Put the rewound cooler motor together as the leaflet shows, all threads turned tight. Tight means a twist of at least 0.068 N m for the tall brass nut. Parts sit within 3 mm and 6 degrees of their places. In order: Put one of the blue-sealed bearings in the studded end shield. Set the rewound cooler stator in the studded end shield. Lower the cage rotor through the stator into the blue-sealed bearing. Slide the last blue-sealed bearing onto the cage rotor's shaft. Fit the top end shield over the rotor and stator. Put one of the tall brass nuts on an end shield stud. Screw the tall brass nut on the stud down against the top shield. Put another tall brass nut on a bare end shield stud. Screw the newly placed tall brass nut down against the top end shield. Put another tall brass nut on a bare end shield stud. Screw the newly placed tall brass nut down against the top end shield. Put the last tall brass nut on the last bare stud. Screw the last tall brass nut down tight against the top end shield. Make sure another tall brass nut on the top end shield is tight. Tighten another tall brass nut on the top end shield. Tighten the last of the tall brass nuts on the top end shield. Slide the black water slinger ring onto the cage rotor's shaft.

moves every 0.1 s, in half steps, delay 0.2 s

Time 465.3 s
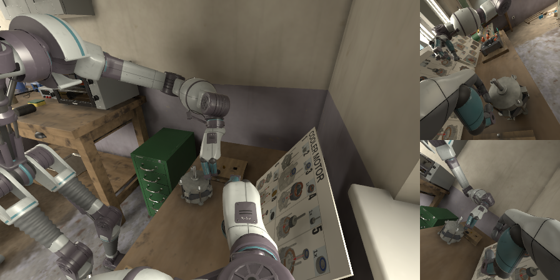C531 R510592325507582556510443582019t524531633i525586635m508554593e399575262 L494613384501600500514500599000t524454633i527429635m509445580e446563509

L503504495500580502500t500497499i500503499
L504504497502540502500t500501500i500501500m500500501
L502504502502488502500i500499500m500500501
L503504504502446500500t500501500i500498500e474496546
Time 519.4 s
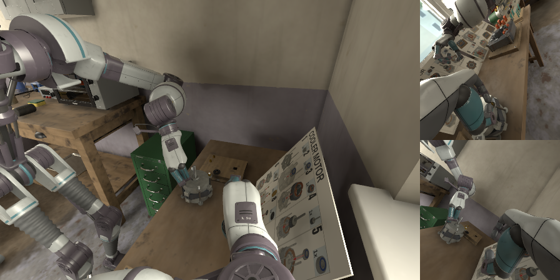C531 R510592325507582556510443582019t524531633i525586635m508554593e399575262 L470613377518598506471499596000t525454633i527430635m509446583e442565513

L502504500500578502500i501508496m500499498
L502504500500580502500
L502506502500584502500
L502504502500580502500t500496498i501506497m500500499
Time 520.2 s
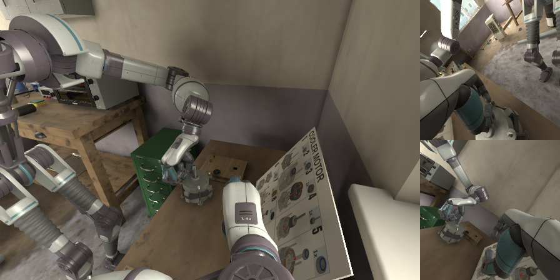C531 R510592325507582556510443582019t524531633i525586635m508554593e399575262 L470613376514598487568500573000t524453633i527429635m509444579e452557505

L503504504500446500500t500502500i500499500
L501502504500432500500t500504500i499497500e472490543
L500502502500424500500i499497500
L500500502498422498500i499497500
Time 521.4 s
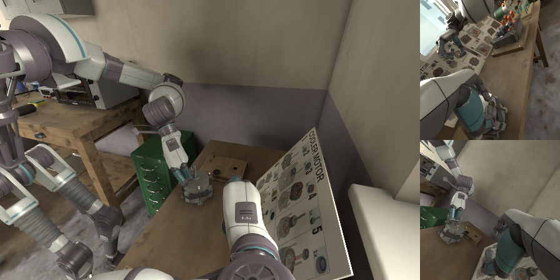C531 R510592325507582556510443582019t524531633i525586635m508554593e399575262 L470614378514599509449499586003t524459633i527425635m509445589e442568510

L498498498501452496500t500501500i501505500
Lt501500499i500501499
Lt501497498i500502498m500500498
Lm500500496
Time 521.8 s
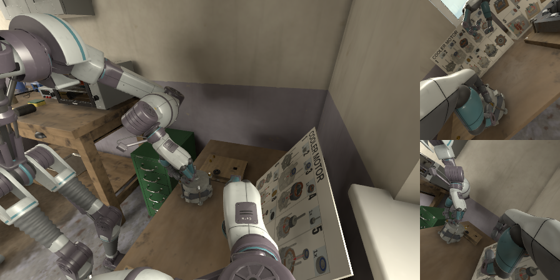C531 R510592325507582556510443582019t524531633i525586635m508554593e399575262 L469613378508599515411500546000t524455634i527430636m509446593e443581496

L500500500500508500500i500503499
L500500500500522500500t500497499m500500496
L502502500500552500500t500496499m500500497
L502502500500586500500i501504498m500500496
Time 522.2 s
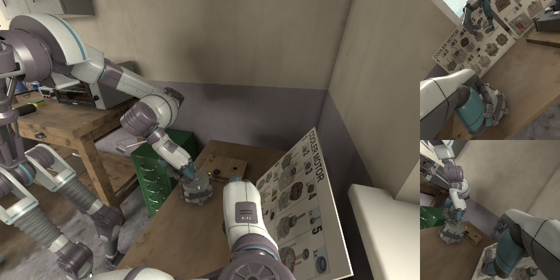C531 R510592325507582556510443582019t524531633i525586635m508554593e399575262 L469613378508598516411500545000t524455633i527430635m509446589e443581496

L502502500500602500500t501495498m500500497e496414585
L502502502498598502500t501494497i501505498m500500497
L502502500498588502500t501494497i501506498m500499497
L502502500498582502500m500499497
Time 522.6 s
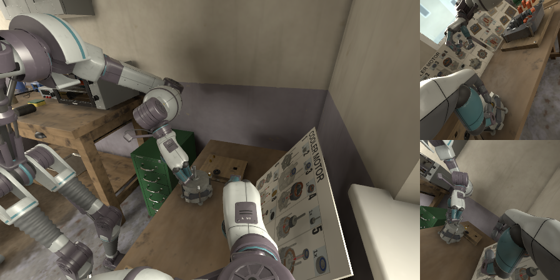C531 R510592325507582556510443582019t524531633i525586635m508554593e399575262 L470613378516598511445499583000t524455633i527430635m509446585e442569509

L502504502498580502500t501493497i501507497m500499497
L504504501498578502500m500499497
L504504501498578502500
L504504501500578502500
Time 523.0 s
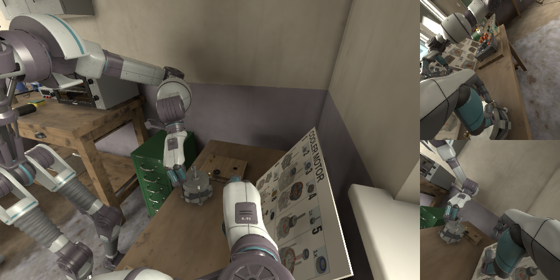C531 R510592325507582556510443582019t524531633i525586635m508554593e399575262 L470613377519598501502499600000t524455633i527430635m509445581e445557514

L504504499500580502500
L504504499500576502500t501495498i501506498
L504504499500552502500t500498499i500502499
L504504501502520502500t500501500i500499500
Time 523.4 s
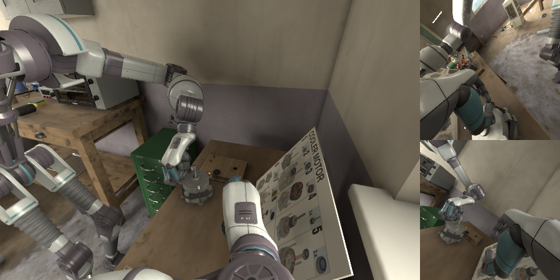C531 R510592325507582556510443582019t524531633i525586635m508554593e399575262 L470613376516598490554500584000t524454633i527430635m509444579e450554510

L504504501502490502500
L505504503502468500500t500502500i500499500
L503504504500446500500t500502500i500499500e479490535
L501502504500430500500t500504500i500497500e470496541
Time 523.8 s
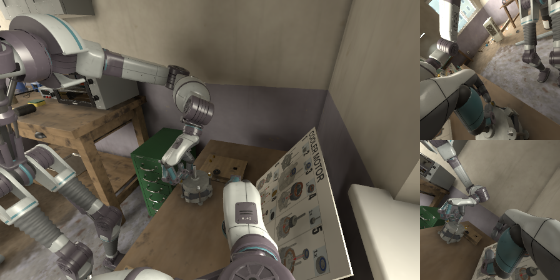C531 R510592325507582556510443582019t524531633i525586635m508554593e399575262 L470613376513598487569500572000t524454633i527429635m509444579e453555506

L501500504500422500500e459522536
L498500502498422498500i499497500
L498500502498420498500i499499500m500500502
L498498500498420498500m500501506
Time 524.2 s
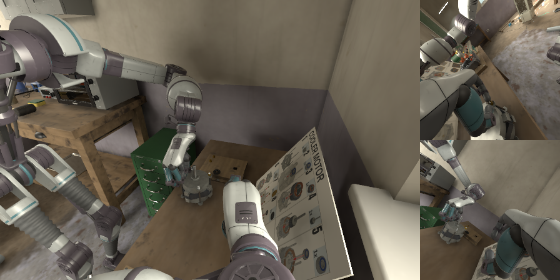C531 R510592325507582556510443582019t524531633i525586635m508554593e399575262 L471613377517598495532499595003t524458633i527426635m509444579e447556512

L498498500500418498500m500500507
L498500500500414498500m500500507
L500500500500410498500t500499500m500501508
L498500500500398498500t500495500i500504500e502582429
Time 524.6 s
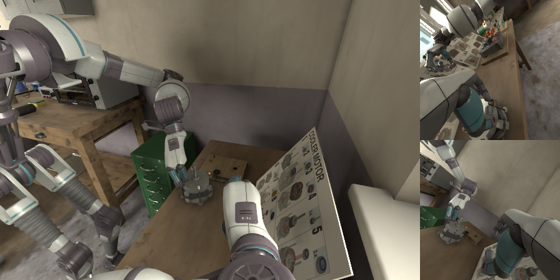C531 R510592325507582556510443582019t524531633i525586635m508554593e399575262 L470614378517598505476499597004t524459633i527425635m509445585e442563514

L498498500502388498500
L498496498501412496500t500496500i500505500
L497498496501456496500t500501500i500505500
L498500500i501505500
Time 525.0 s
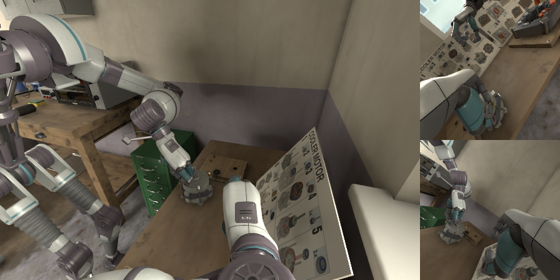C531 R510592325507582556510443582019t524531633i525586635m508554593e399576262 L470614379509599514420499559000t524455633i527428635m509446592e441579501

Lt501500500i500500499
L500502502502512500500t501497498i501502498m500500499
L500502500502526500500m500500497
L500500500502556500500t500496499i500503499m500500496e499450559
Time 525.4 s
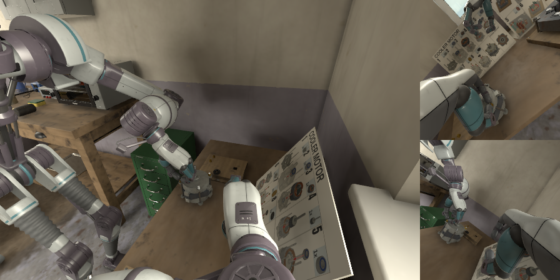C531 R510592325507582556510443582019t524531633i525586635m508554593e399575262 L469613378508598516410500543000t524456633i527431636m509446592e441584495

L502502500500588502500t500496499m500500496
L502502502498602502500m500500496
L502502502496596503500t501495498i501504498m500500496
L502502502496588503500i501505498m500500496
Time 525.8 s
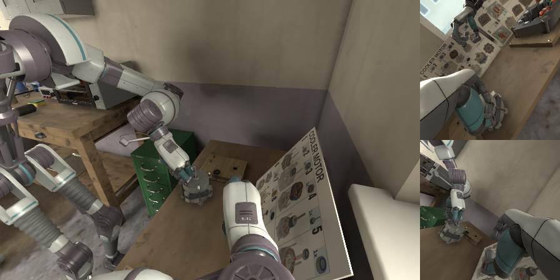C531 R510592325507582556510443582019t524531633i525586635m508554593e399575262 L470613378513598514432499573000t524455633i527430635m509446588e441575505

L502502500498584502500i501506497
L502502500498580502500t500496498i501507497m500499497
L502502500498578502500t500495498m500499497
L504504499498580502500i502508496m500499497
